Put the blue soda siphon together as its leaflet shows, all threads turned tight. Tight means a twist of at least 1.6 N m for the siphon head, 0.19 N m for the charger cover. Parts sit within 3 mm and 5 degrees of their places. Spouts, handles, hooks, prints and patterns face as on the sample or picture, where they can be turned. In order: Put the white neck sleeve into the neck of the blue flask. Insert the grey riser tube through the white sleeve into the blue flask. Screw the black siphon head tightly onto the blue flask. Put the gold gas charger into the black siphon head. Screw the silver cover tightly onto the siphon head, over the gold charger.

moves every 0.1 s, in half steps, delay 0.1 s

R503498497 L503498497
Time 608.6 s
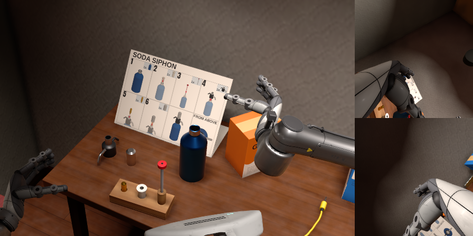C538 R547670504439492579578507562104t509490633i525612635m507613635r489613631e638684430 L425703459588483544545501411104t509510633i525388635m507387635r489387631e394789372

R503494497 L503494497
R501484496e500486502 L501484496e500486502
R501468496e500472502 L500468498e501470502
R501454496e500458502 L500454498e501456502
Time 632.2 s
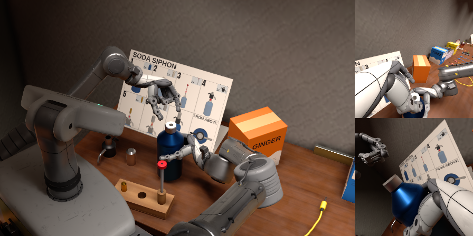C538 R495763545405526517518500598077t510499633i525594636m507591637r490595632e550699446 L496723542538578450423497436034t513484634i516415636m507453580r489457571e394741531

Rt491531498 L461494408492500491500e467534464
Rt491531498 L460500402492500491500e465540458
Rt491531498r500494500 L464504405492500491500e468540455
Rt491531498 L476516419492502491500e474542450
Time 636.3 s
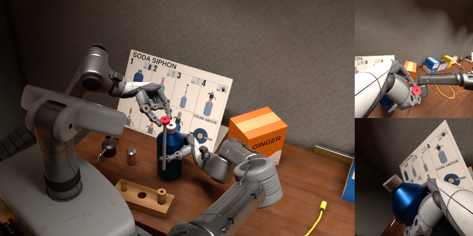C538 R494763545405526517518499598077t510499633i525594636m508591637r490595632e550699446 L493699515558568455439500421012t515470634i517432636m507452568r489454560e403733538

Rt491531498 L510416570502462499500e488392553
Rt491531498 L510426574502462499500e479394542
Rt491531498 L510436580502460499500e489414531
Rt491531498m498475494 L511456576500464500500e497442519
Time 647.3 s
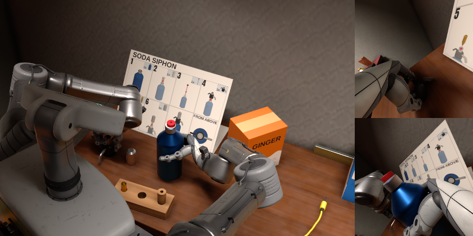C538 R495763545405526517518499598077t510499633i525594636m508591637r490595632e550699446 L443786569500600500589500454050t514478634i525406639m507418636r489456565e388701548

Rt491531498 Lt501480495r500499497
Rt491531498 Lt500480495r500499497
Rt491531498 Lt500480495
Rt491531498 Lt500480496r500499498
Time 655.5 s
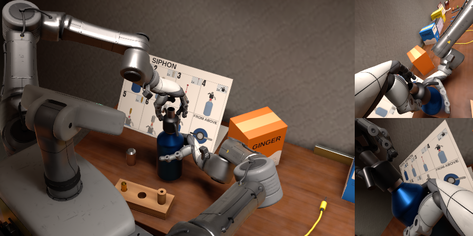C538 R495763545405526517518499598077t510499633i525594636m508591637r490595632e550699446 L498726544500600500411500454054t514480633i525404638m507417636r489454560e393649545

Rt491531498 L499486494501430502500t499508501i500492499m500493500r500502505
Rt491531498 L502494495501410502500t499509500i501491498m500492500r500501506
Rt491531498 L504496494501396502500t499506500i501494498r500501506
Rt491531498 L505496496503388501500r500501506
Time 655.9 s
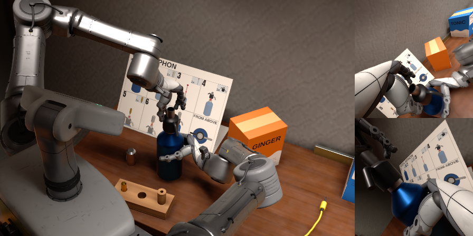C538 R495763545405526517518499598077t510499633i525594636m508591637r490595632e550699446 L498724544500600499452499412072t512490634i526394637m507408636r489455566e407644546

Rt491531498 L503498497503386501500i500499499e626492494
Rt491531498 L500498496503386501500i500501499
Rt491531498 L500498496502388504500r500500501
Rt491531498 L499500494502386504500i500502500e599518488
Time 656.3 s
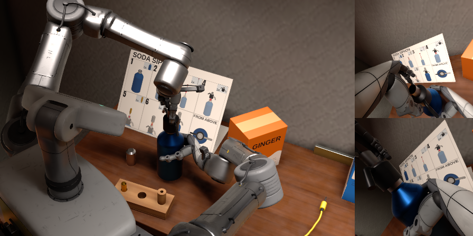C538 R495763545405526517518499598077t510499633i525594636m508591637r490595632e550699446 L499724544501600500529499404073t512491634i526395635m507408636r489456571e429644544

Rt491531498 L499500494499386503500i500502500e594496475
Rt491531498 L500498496501386502500i500503500e584480467
Rt491531498 L501496497501388502500i500503500e567490474
Rt491531498 L501498497500388500500i500502500
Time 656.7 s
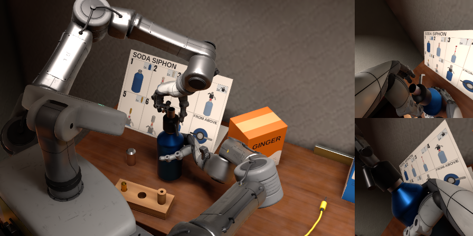C538 R495763545405526517518499598077t510499633i525594636m508591637r490595632e550699446 L499724544500600500589500454072t512491634i526398635m507408636r489456571e444641539

Rt491531498 L499498498500386500500i500502500
Rt491531498 L497500499498388501500i500503500e512544512
Rt491531498 L497500499497388499500i500503500
Rt491531498 L498498496499388498500i500503500
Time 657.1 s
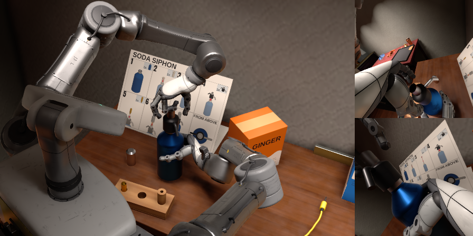C538 R495764546405526517518500598077t510499633i525594636m508591637r490595632e550699446 L499724544500600500595500532070t512491634i526401635m507408636r489456571e445648541

Rt491531498 L498498496499388498500
Rt491531498 L497498497500406500500i500503500
Rt491531498 L497500497499432498500i500503500e471516514
Rt491531498 L498506496499456498500i500503500
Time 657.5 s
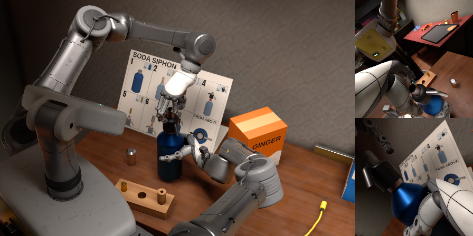C538 R494763546405526517518500598077t510499633i525594636m508591637r490595632e550699446 L499724545499600501555500583068t512491634i525405635m507408636r489456571e437652545

Rt491531498 L500514496499470498500i500503500
Rt491531498 L500514496499482498500i500502500
Rt491531498
Rt491531498 L498500496500498500500
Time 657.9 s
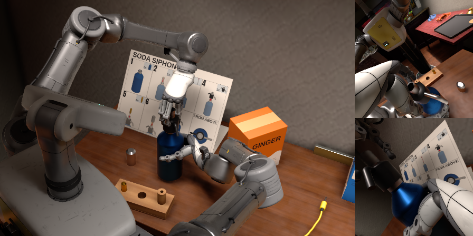C538 R495763545405526517518499598077t510499633i525594636m508591637r490595632e550699446 L499727545500600500542500591067t512491634i525407635m507408636r489456571e435654547

Rt491531498
Rt491531498 Lm500501499
Rt491531498 L499504494t501496500i500504500m500504499
Rt491531498 L499516494t501495500i500505500m500505500
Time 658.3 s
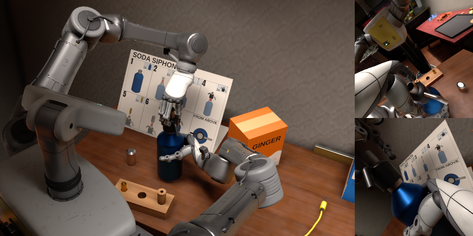C538 R495763545405526517518499598077t510499633i525594636m508591637r490595632e550699446 L499727544500600500542500591065t512490634i525409635m507409635r489456571e434654547

Rt491531498 L499524494t501495500i500505500m500505500
Rt491531498 L498522496t501496500i500505500m500505500
Rt491531498 L498512496t501496500i500505500m500505500
Rt491531498 Lt501496500i500505500m500505500
